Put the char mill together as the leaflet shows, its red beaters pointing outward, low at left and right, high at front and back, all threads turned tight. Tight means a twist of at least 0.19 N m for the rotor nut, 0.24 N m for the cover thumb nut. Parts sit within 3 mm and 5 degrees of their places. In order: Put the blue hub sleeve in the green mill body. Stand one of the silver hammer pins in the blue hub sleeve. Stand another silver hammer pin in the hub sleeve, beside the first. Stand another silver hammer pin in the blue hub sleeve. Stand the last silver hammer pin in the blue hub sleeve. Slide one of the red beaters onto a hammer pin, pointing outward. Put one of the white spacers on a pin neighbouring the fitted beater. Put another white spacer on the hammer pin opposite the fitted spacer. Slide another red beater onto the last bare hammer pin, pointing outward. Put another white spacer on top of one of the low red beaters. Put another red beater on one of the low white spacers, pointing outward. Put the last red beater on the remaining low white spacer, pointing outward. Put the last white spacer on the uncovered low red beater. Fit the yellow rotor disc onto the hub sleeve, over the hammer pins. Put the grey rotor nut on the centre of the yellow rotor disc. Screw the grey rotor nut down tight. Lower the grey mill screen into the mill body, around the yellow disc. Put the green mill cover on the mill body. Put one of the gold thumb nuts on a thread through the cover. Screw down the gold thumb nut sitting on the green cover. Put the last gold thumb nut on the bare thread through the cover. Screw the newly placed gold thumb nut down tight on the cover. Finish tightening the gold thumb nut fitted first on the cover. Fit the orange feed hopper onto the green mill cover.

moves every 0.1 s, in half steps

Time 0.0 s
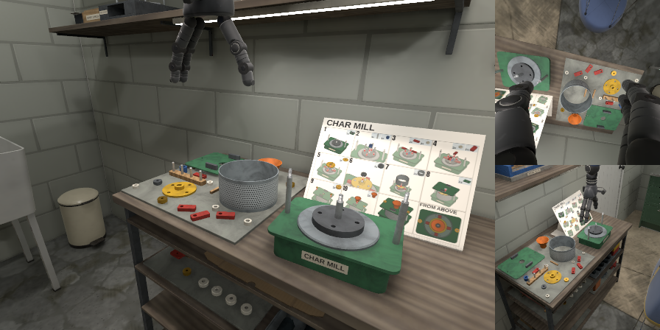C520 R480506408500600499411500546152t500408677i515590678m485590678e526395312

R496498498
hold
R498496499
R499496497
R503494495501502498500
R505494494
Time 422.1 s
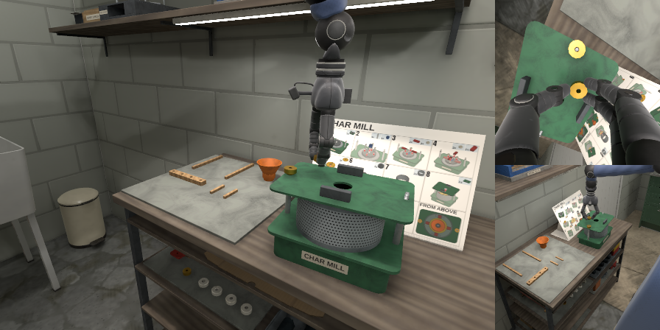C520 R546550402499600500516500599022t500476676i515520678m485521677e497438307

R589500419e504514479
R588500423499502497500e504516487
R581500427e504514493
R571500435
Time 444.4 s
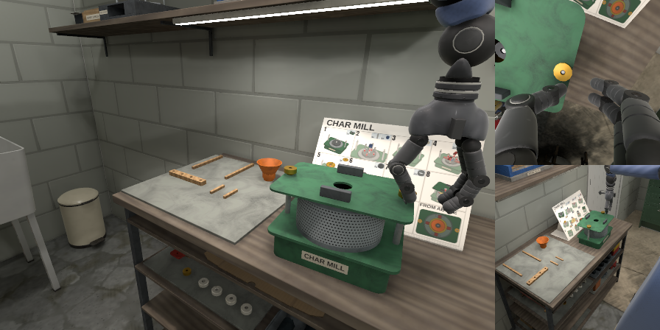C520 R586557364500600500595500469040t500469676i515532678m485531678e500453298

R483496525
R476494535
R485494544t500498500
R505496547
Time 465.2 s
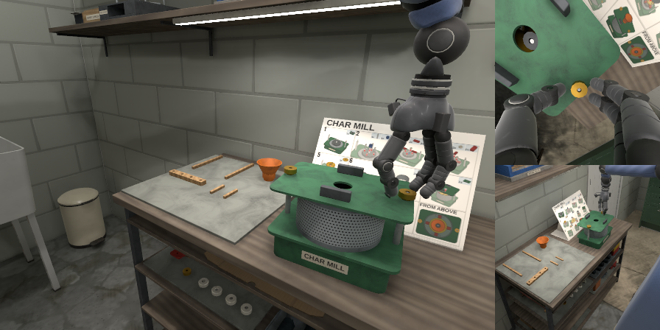C520 R580556374500600500598500518042t500467677i515532678m485532678e499449301

R488482505500478500500
R486482506500470500500
R483482507500462500500
R482482509498454499500
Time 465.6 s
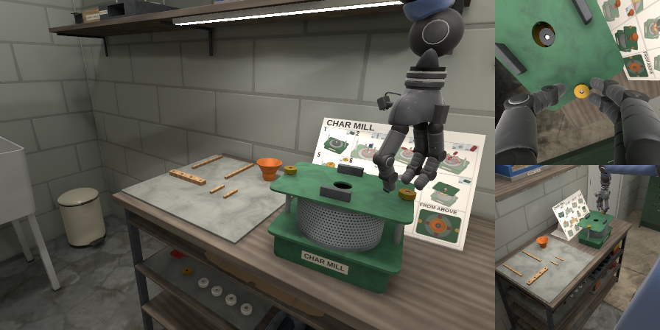C520 R577553375500600500591500542042t500467677i515532678m485532678e499446301

R479484510498448499500e496482513
R478488513500442500500e495480511
R476490513500438500500
R476492513500436500500
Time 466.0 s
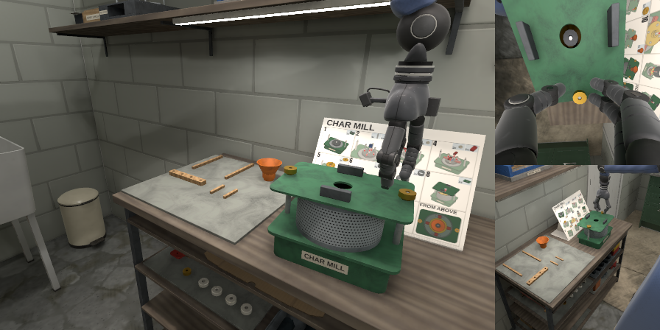C520 R573551378500600500563500577042t500467677i515532678m485532678e497441301

R476496513500436500500
R476496513500438500500
R476494513500438500500e496484513
R476494513500436500500
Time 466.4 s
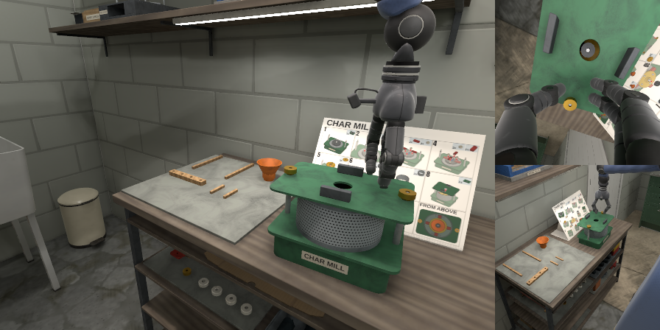C520 R568551381500600500520500598042t500467677i515532678m485532678e496437301

R476494513498436499500
R476496513498436499500
R474496512500436500500e502504505
R477496511500438500500e504510502
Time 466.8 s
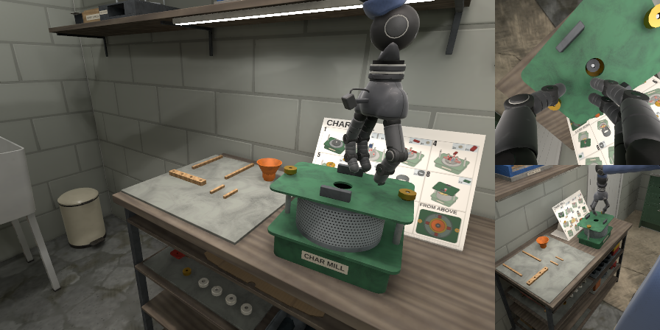C520 R564551383500600500471500596042t500467677i515532678m485532678e495434301

R477496511500438500500e501502507
R476496513500436500500e500500509
R475494514500436500500e504512506
R476496513500436500500
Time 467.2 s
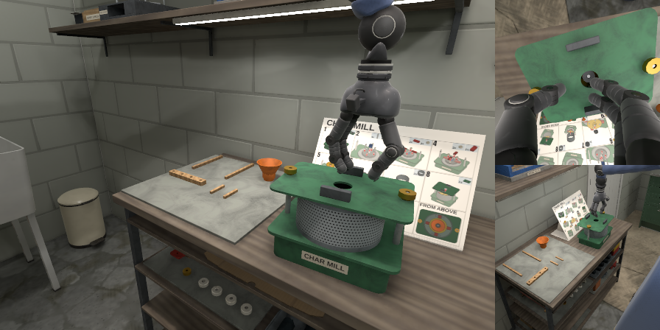C520 R559550386500600500430500571042t500467677i515532678m485532678e495434300

R476496513500436500500
R476496513500436500500e501500512
R476496513500438500500e504510506
R476496513498438499500e503506508
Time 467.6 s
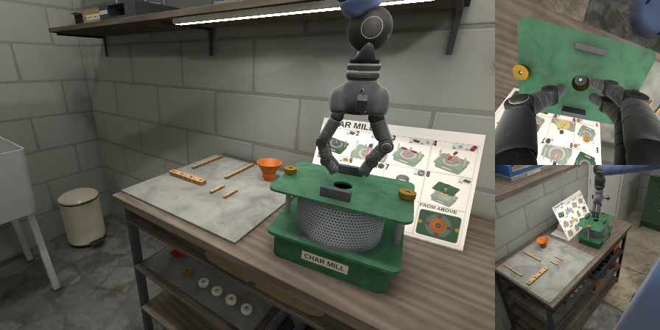C520 R555550389500600500405500530042t500467677i515532678m485532678e495433300

R476496513498436499500e498494513
R476496513500436500500e500500509
R476496513500436500500e504514504
R476496513500436500500
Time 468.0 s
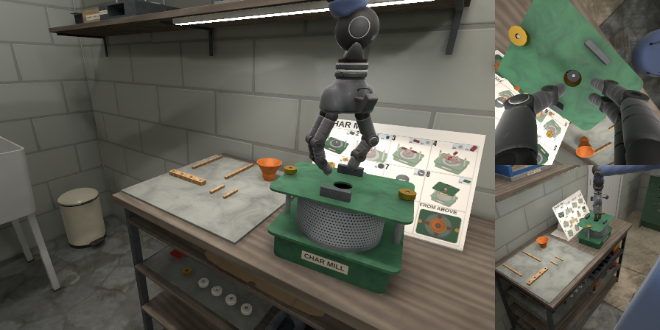C520 R550550391500600500402500481042t500467677i515532678m485532678e495432301

R476498513500436500500
R476496513500438500500e500500509
R476494513500438500500e504514504
R476494513500436500500
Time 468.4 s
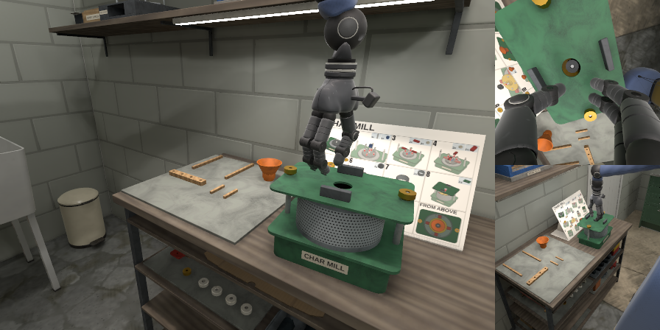C520 R545550394500600500422500438042t500467677i515532678m485532678e495432301

R476496513500436500500
R476496513500436500500
R476496513501436498500e504508506
R476496513501436498500e505514503
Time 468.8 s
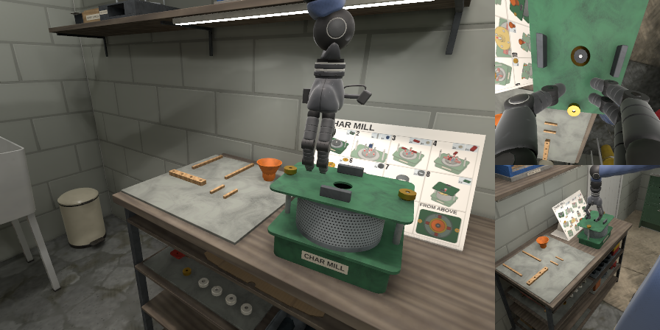C520 R541550397500600500460500408042t500467677i515532678m485532678e494430302

R477496511498438499500
R476496513498438499500
R475496514500436500500e500502509
R476496513500436500500e505516503
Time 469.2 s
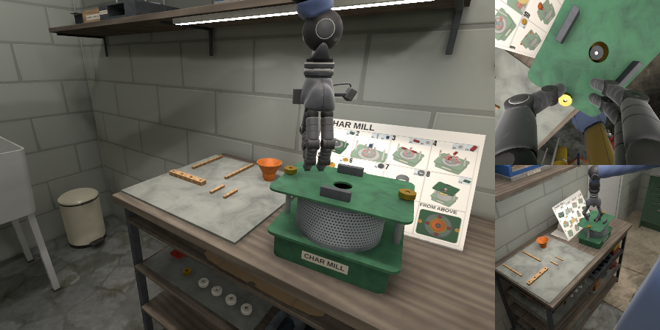C520 R536550399500600500508500400042t500467677i515532678m485532678e494429303

R477498511500436500500
R477500511500436500500
R476500513500436500500e501502512
R476500513500438500500e506518505
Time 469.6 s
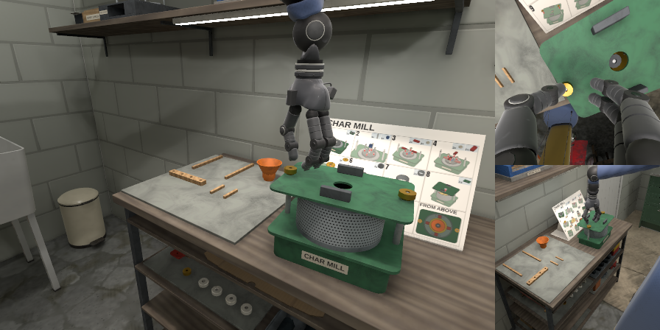C520 R532551402500600500554500416042t500467677i515532678m485532678e494429304

R476504513500440500500
R479508512500442500500
R479510510500448500500
R482512509500456500500
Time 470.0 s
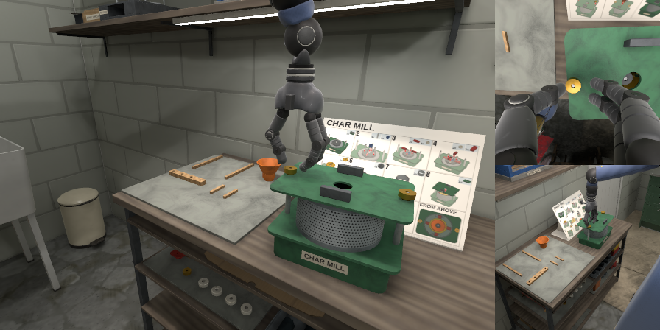C520 R528553404500600500584500445042t500467677i515532678m485532678e494429306

R485512508500464500500
R488512505500472500500
R489512504501480498500
R492510503501488498500
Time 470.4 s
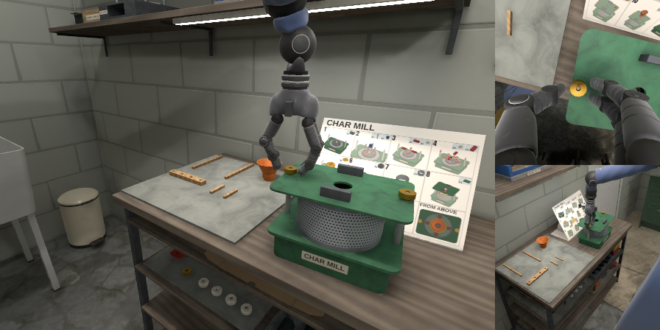C520 R526557405500600500593500462042t500467677i515532678m485532678e494429308

R496506500500494500500
R497504501
hold
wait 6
Rt500505500i500495500m500496500
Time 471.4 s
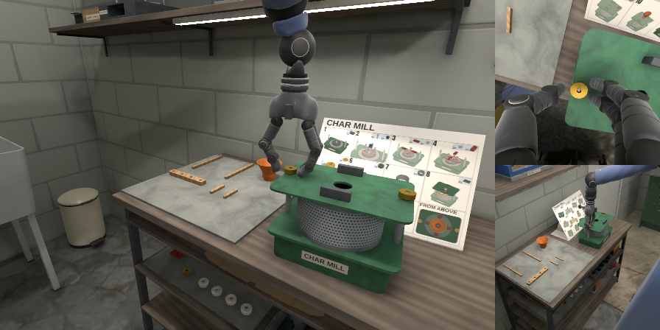C520 R526558405500600500593500464042t500467677i515531678m485532678e494430308

hold
Rt500505500i500495500m500496500
Rt500505500i500495500m500496500
Rt500505500i500495500m500496500
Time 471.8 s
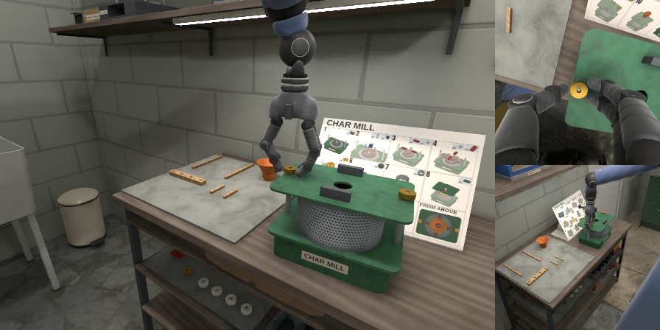C520 R526558405500600500593500464031t500473677i515526678m485527678e494430308

Rt500505500i500495500m500496500
Rt500505500i500495500m500496500
Rt500500499i500499500m500496501
Ri500500499m500496501
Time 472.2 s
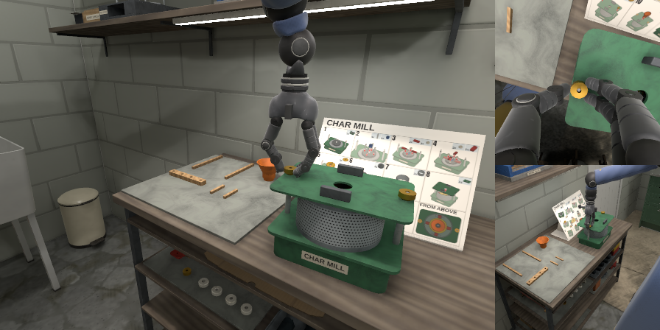C520 R526558405500600500593500464024t500476677i515523678m485523678e494430308

Rt500500499m500495500
Rt500511497i500492498m500494498
Rt500522492i500483495m500486494
Rt500527489i500480493m500482492
Rt500521491i500484494m500486494
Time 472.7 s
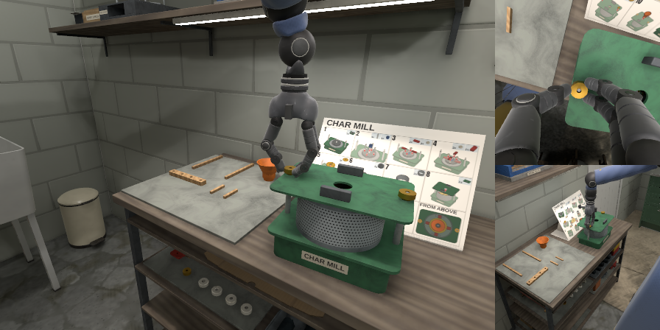C520 R526558405500600500593500464020t500479676i515521678m485521678e494430308

Ri500484494m500485494
Rt500521491i500483494
Rm500484494
Rt500522491i500482494
R497496501500516500500t500523490
R497496501500548500500i500481493m500483493
R497498501500574500500t500524489e507522499
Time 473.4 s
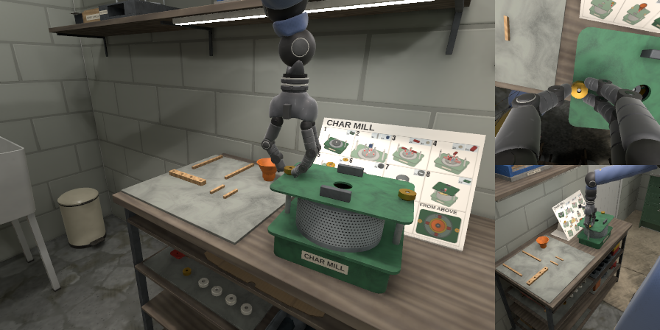C520 R526558406500600500586500449020t500479676i515521678m485521678e495432307

R497498501500584500500m500482493
R497496501500586500500t500527487i500479492m500480492
R497498501500584500500t500528487i500478491m500479492
R498496499502584501500
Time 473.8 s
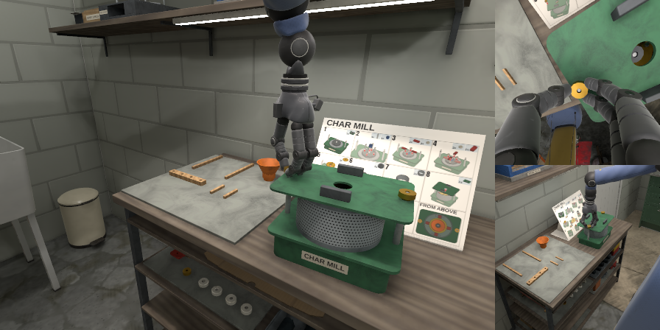C520 R526558406500600500539500408019t500479676i515521677m485520677e496436306

R498496499502584501500e507524495
R498496499499584502500
R498496499499586502500
R498496499500586500500
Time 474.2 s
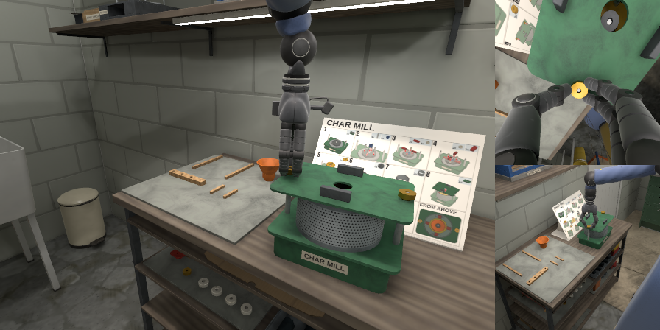C520 R526558406500600500476500403019t500479676i515521677m485520677e497441305

R496496498500584500500e505520498
R496496498500584500500e501504503
R496496498500584500500e497492505
R496496498500584500500
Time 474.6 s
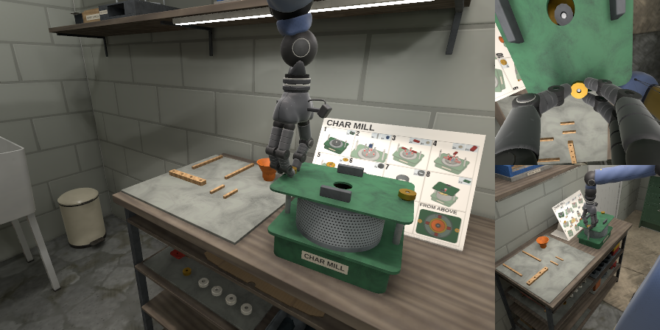C520 R527558406500600500423500436019t500479676i515520677m485520677e498442305

R496496498500586500500e504518500
R496496498502586501500e502504501
R495496497502584501500e498492504
R495496497500568500500
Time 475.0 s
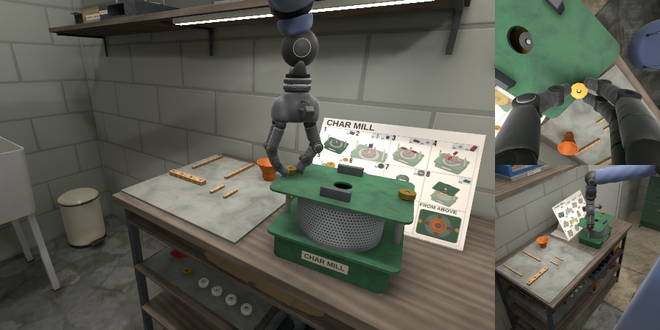C520 R527558405500600500400500495019t500479676i515520677m485520678e498442304

R496496500500536500500
R496496500
hold
hold
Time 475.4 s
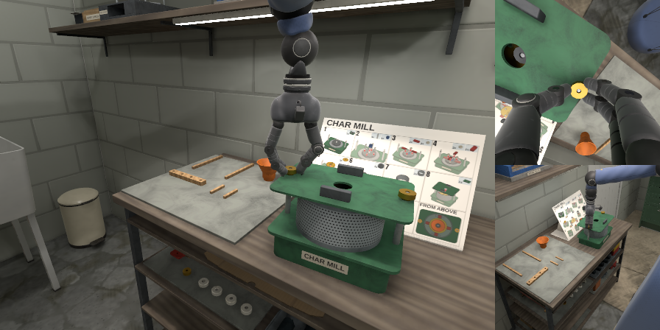C520 R527558405500600500401500511019t500479676i515520677m485521678e498442304

hold
R496496500500534500500
R494496499500568500500e503510504
R494496499500580500500e498492508
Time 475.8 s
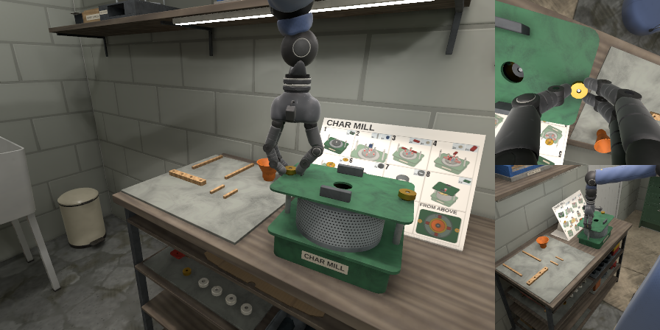C520 R527558405500600500409500542019t500479676i515520677m485521678e498443304

R494496499500582500500e499496506
R494496499500582500500
R494496499502582501500e504514497
R496496500502582501500e498494504
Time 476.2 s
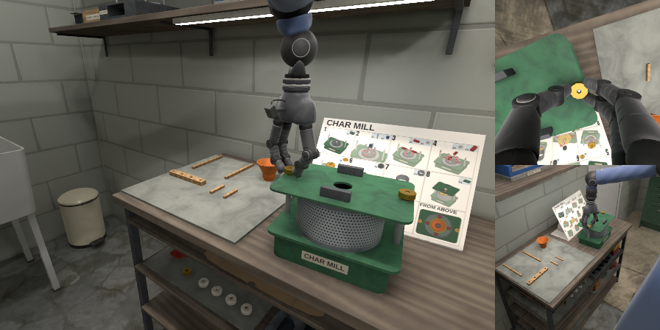C520 R527558405500600500449500586019t500479676i515520677m485521678e498443303

R496496500500576500500i500480492m500477490
R495496502500548500500e502506505
Ri500484493m500475490
hold
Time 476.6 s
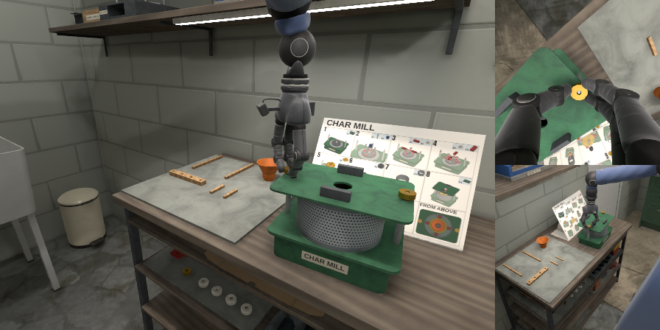C520 R526558404500600500475500597018t500479676i515516676m485523678e498442303

hold
R501496503500502500500
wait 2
R501496503500520500500
R501496503500540500500
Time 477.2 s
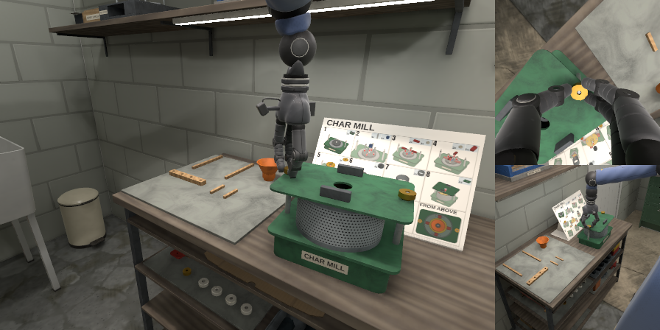C520 R525558404500600500485500599018t500479676i515516676m485523678e498442303

R501496503500548500500
R504496502501546498500i500487495m500473489e500500504
R506496501501528498500i500490496
R506496501500512500500i500488495m500475491
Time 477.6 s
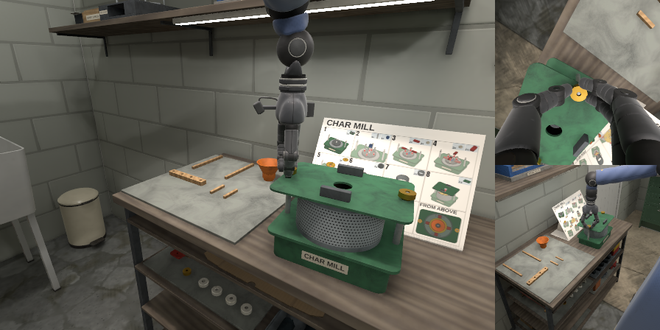C520 R525558405500600500509500600016t500480676i515511675m485524678e498443303

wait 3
Rt500514494i500494497m500487496
Rt500499500i500499500m500499500
Rt500499500i500501500m500501500
Rt500498500i500503500m500502500
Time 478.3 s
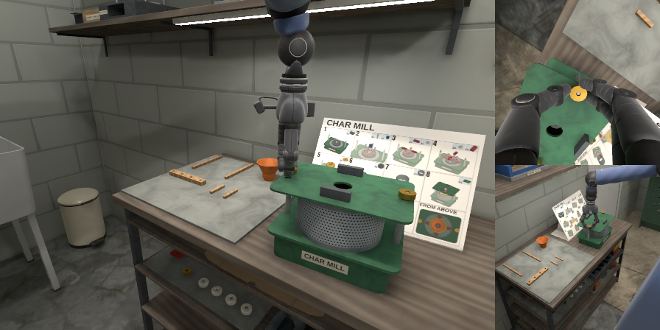C520 R525558405500600500510500599019t500477676i515512676m485526678e498443303

Rt500497500i500504500m500504500
Rt500493500i500513501m500508500
Rt500492500i500515501m500506500
Rt500493500i500515501m500502500
